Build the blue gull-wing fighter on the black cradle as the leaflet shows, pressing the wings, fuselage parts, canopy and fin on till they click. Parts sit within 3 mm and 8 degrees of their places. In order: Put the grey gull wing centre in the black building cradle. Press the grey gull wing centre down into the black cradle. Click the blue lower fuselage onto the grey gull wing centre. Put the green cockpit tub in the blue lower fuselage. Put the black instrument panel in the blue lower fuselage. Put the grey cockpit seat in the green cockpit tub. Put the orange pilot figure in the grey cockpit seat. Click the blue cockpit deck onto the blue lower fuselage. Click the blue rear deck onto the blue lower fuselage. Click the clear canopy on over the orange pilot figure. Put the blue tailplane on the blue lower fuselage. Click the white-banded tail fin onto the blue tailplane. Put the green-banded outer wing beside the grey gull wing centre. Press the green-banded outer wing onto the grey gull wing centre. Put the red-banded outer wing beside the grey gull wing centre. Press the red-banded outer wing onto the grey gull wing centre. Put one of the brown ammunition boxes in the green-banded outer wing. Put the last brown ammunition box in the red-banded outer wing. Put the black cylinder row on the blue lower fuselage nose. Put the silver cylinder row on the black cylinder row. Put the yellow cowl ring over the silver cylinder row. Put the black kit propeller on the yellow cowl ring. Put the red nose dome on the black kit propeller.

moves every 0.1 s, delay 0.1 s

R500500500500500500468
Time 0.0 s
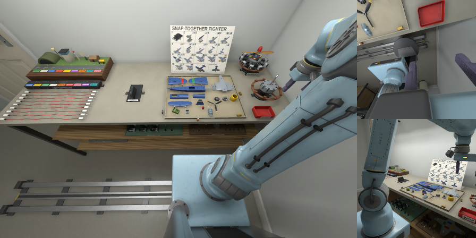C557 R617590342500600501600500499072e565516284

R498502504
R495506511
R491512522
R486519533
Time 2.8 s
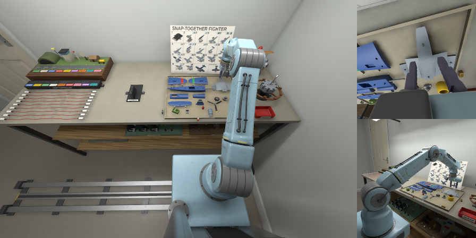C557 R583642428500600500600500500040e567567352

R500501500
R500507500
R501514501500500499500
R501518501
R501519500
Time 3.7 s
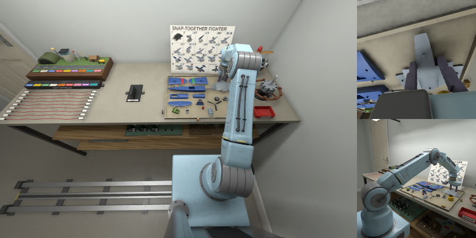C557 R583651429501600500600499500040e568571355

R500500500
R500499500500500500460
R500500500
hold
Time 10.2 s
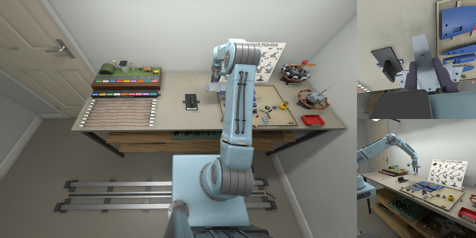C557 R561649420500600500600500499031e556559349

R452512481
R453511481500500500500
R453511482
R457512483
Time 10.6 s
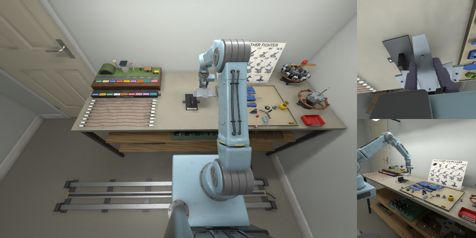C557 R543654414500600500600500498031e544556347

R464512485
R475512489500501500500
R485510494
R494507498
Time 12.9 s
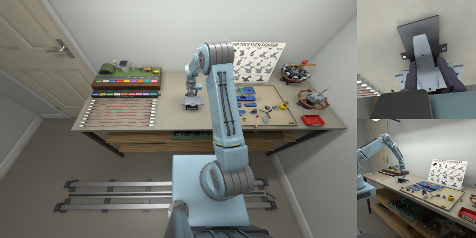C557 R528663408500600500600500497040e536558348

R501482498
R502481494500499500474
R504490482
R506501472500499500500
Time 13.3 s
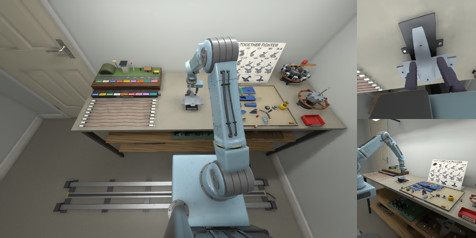C557 R529657404500600500600500498030e537552344

R505509475500499500500
R504512483500499500500
R502511492
R500509497
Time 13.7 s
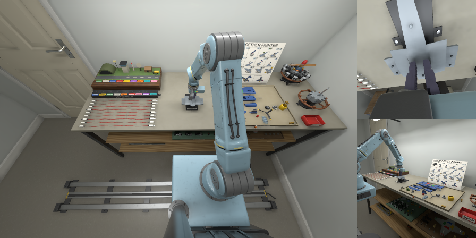C557 R530661396500600500600500499014e538550342

R500507500
R500507500
R500510500
R500514500
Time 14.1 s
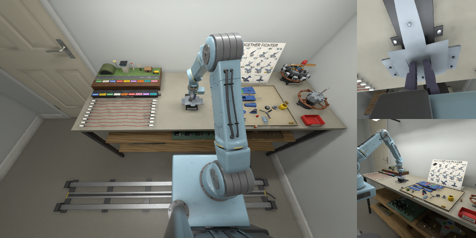C557 R530662396500600501600500499014e538551343

R500517500
R500519500
hold
hold
R500512501
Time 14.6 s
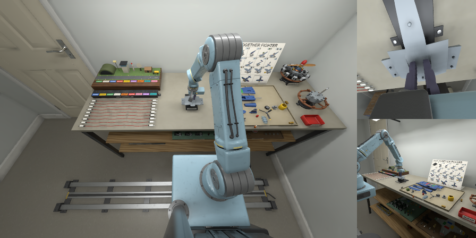C557 R530662397500600501600500499014e538551344

R500504501
R500491501500498500500
R502477501500495500537
R509467501500489500500
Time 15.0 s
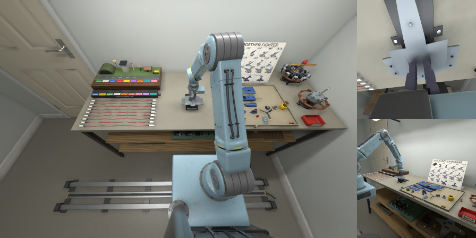C557 R531657396501600500600499503016e539548340

R519470501500484500500
R533481503500482500500
R543493503500481501500
R549499504500481501500
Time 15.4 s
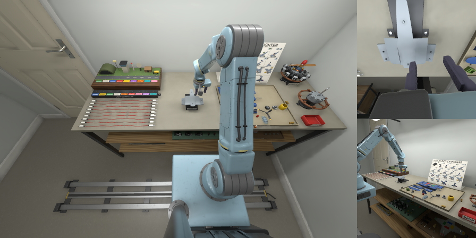C557 R543649397500600500596500528051e549543337

R550500503500481500500
R550500503500482500500
R550501504500482500500
R550501504500481500500
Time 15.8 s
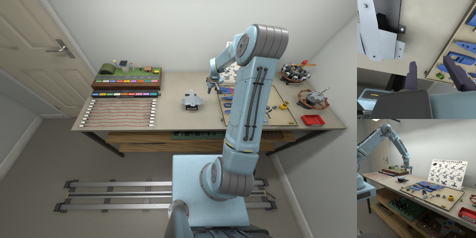C557 R565649398500600500584500554051e564545337

R549500503500481500500
R550500503500482500500
R549500503500482500500
R548500504500481500500
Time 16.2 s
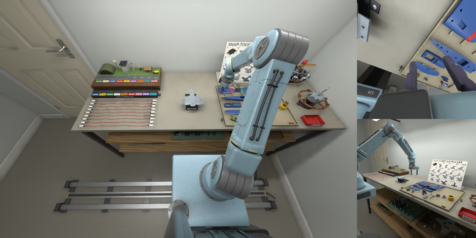C557 R589649399500600500563500578051e579548336

R549500504501481500500
R550501503500482500500
R550502503500482500500
R548506503500482500500
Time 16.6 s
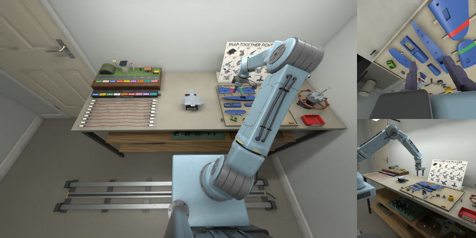C557 R608649400500600500542500591051e592554334

R547511503500481500500
R545518503500481500500
R540525503501482500500
R533529502501483500500
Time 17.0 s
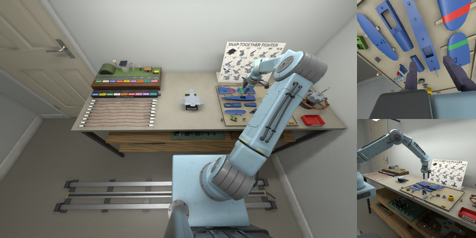C557 R628657401500600500515500599051e604565335

R527529501500486500500
R518525501500491500500
R511518501
R504510501
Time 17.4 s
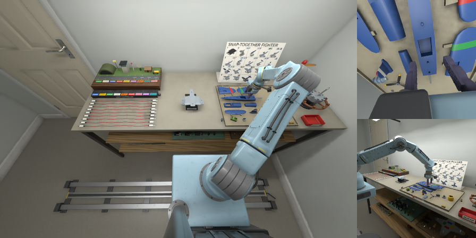C557 R636668401500600500500500600051e611575336

R501504500
hold
hold
hold
R500506500
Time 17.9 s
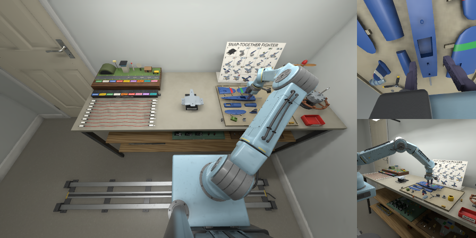C557 R637669401500600500501500600051e611576336

R499512499
R499516500500499500500
R500514501
R500512501
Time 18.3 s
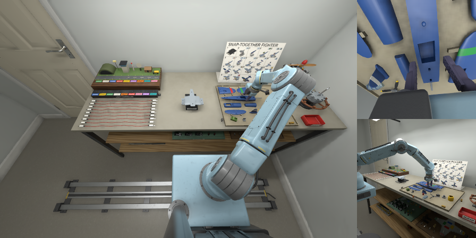C557 R637675401500600500500500600051e611579337

R500508500
R500503500
hold
R500500500500500500460
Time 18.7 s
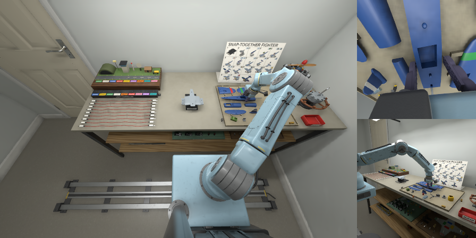C557 R637676401501600500500500600051e612581338

R500500500500500500460
R500500500500500500460
R500500500500500500460
R500500500500500500490
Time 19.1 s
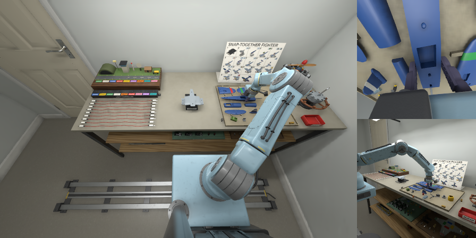C557 R637676401501600500500500600043e612581338

R500500500500500500490
R500499500500500500490
R500496500
R500492500
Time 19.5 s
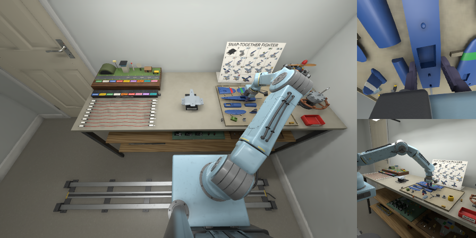C557 R637676401501600500500500600043e612580338

R500487500
R500484500
R500485500
R500490500
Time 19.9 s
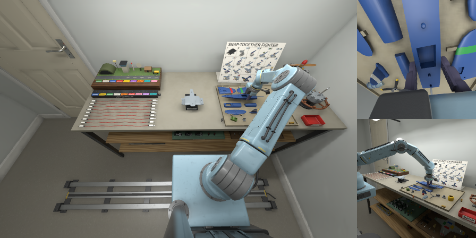C557 R637670401501600500500500600043e611577337

R500495500
hold
hold
R493499500500503500500
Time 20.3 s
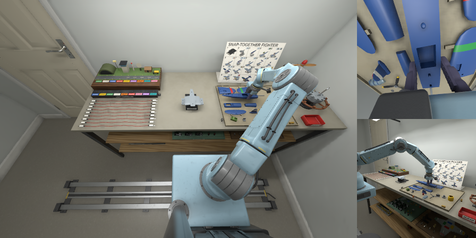C557 R637669401501600500500500600043e611576336

R484497500500507500500
R471495499500512500500
R462494498500515500500
R458493498500517500500
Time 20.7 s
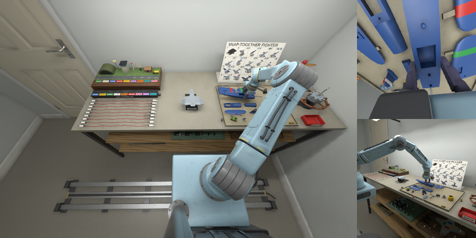C557 R623667401501600500520500598043e605570338

R456493499500518500500
R456493499500518500500
R456493498500518500500
R456493498500518500500
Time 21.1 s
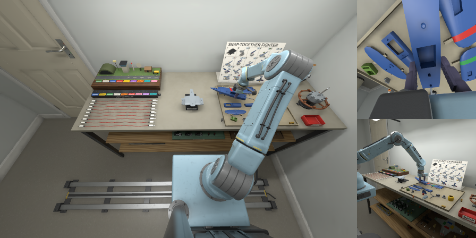C557 R606665400501600500543500590043e593561340

R457494498500518500500
R455493498500519501500
R456493498500518501500
R456493499500518500500
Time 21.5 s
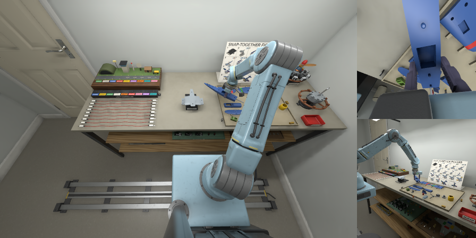C557 R587662400500600500566500575043e580555341

R455494498500518500500
R456494498500518500500
R457493498500518500500
R456493498500518500500
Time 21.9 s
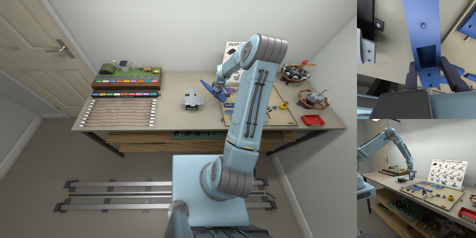C557 R566659399500600500586500551043e565551342

R456494498500518500500
R456494498500518500500
R456493498500518500500
R456493498500518500500
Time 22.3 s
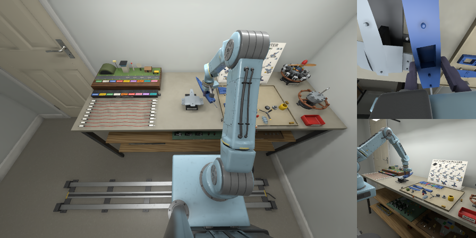C557 R549657399500600501596500529043e551548341

R457494499500518500500
R460495499500517500500
R464497498500515500500
R474502498500509500500
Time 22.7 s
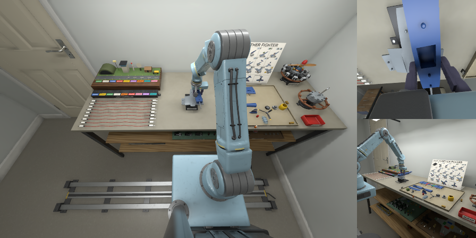C557 R532655399500600501600500504043e538548340

R483505499500504500500
R492504500
R498502500
hold
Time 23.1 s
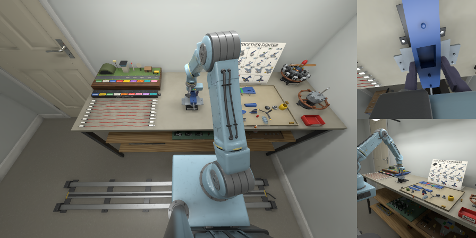C557 R527656398500600501600500500043e535549341

hold
hold
R500503500
R499507500
R499508500
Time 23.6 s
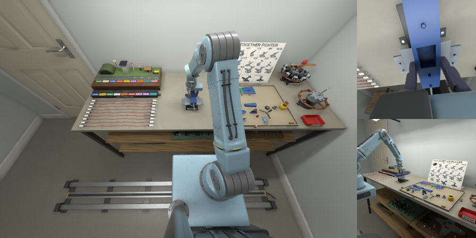C557 R527659398500600500600500500043e535550341

R500508500
R500509500501500501500
R500511500501500502500
R499515500500500503500
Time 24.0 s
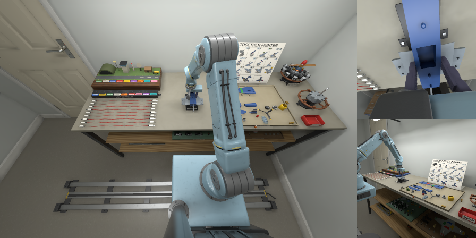C557 R527660399500600502600500500043e535551343

R499519500499500504500
R499519500
hold
hold
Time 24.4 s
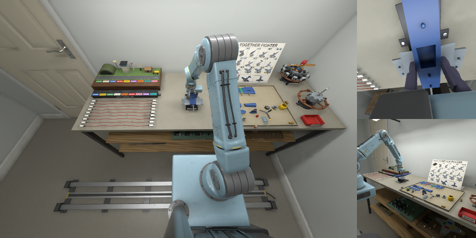C557 R526660399499600502600501500043e535551344

R500512500499500502500
R500506500500500501500
R500502500500500500500
R500499500500500499500
hold
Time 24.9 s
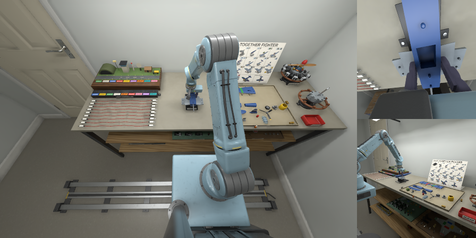C557 R526660399499600501600501500043e535551342

hold
hold
R499499500500500499510
R499499500500500499506
hold
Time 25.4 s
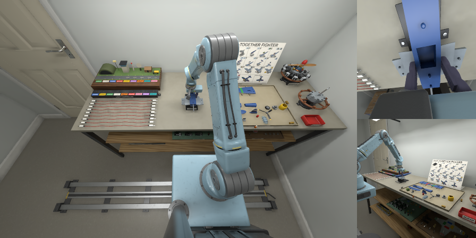C557 R526660399500600501600500500049e535551342

hold
hold
hold
R500493500
R500485500
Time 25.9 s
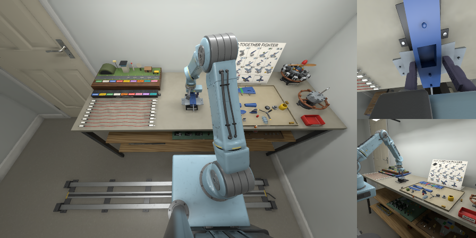C557 R526659398500600501600500500049e534550341

R501476500500501500500
R505473498500503500497
R521480491500505500497
R537492483500507500500
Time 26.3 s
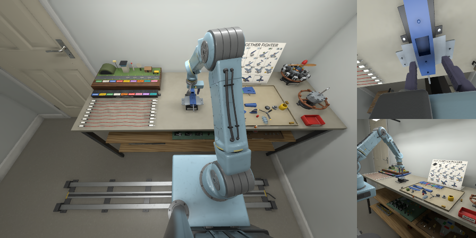C557 R530649397500600501600500495046e537544336

R546504479500508500500
R546511478499508500500
R548514478499508500500
R548514478500508500500
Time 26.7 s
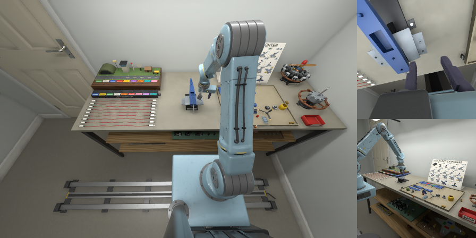C557 R553653386500600501598500482046e547540334

R547514478500508500500
R547514478500508500500
R548514478500508500500
R548514478500508500500
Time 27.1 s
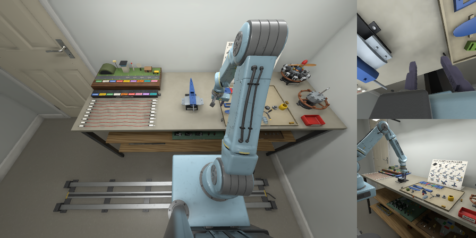C557 R573659376500600501595500470046e559540333

R548514478499508499500
R547514479499508499500
R543514481500507500500
R539514482500507500500
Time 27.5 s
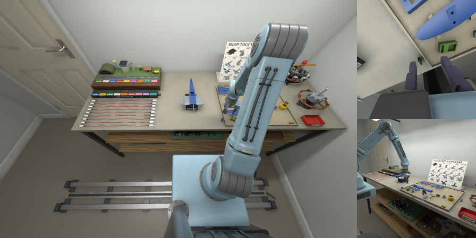C557 R590665367500600500592500460046e573543333

R528514487500505500500
R515512493
R507508497
R502503499
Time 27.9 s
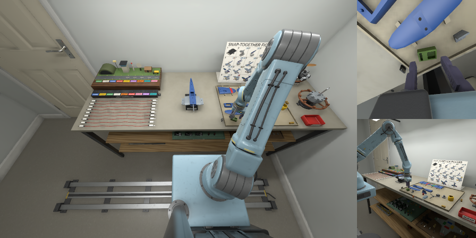C557 R599670363500600500590500456046e580546333

hold
hold
R500507500
R500513500
R500514500
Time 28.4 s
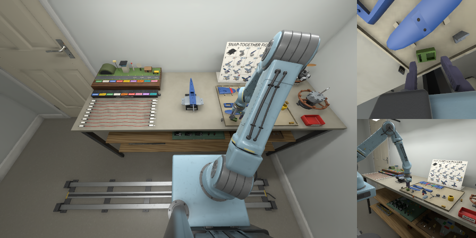C557 R599672363501600500590500457046e581548335

R500510499
R500505499
hold
hold
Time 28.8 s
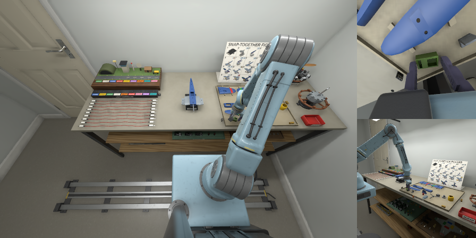C557 R599675363501600500590500457046e582550336

R500500500500500500460
R500500500500500500460
R500500500500500500460
R500500500500500500490
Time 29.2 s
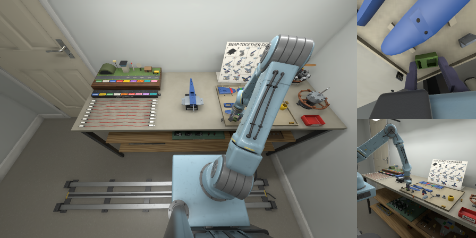C557 R599675363501600500590500456040e582550336

R500500500500500500490
R500500500500500500490
R500498500
R500495500
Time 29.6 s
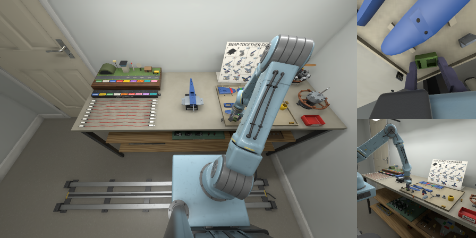C557 R599675363501600500590500456040e582550336

R500490500
R500485500
R500484500
R500488500
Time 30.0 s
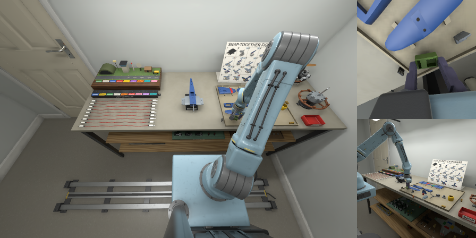C557 R599670363501600500590500456040e580546333

R500494501
hold
R500499500
hold
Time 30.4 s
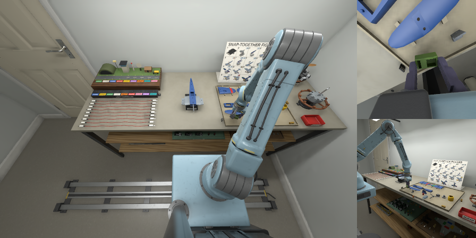C557 R599668363500600500590500456040e579545332

hold
R497500502500497500500
R493498504500494500500
R487496506500489500500
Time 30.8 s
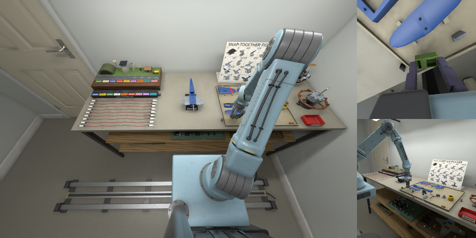C557 R597667364500600500592500461040e578544332

R482495509500484500500
R479495511500482500500
R478494511500482500500
R478494510500482500500
